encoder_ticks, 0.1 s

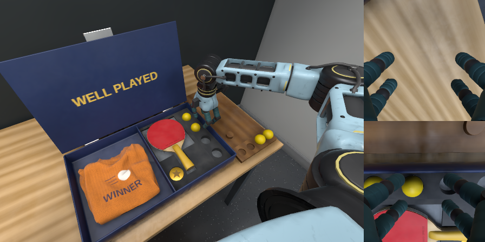R joints 75 68 -86 100 -100 83 32, 466 -356 894, 1 -5 -100, -100 -1 -1, 43, tips 19 -30 131, 19 29 131, -19 30 131, -19 -30 131. L joints 84 75 -80 123 91 -94 18, 396 286 991, 0 0 -100, -87 50 0, 69, tips 19 43 131, 19 -42 131, -19 -43 131, -19 43 131. Torso joints 706. Base. Head -32 49. Camera 120 -41 1403, 56 -35 -75, -52 -85 0
2902,2826,1073,3190,909,2989,2415,43,19,-30,131,19,29,131,-19,30,131,-19,-30,131,3004,2898,1137,3444,3085,976,2253,69,19,43,131,19,-42,131,-19,-43,131,-19,43,131,706,0,0,2048,1689,2603

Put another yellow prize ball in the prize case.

2891,2915,1077,3241,925,2976,2379,43,19,-30,131,19,30,131,-19,30,131,-19,-30,131,3004,2898,1137,3444,3084,976,2253,69,19,43,131,19,-43,131,-19,-43,131,-19,43,131,706,0,0,2048,1691,2602
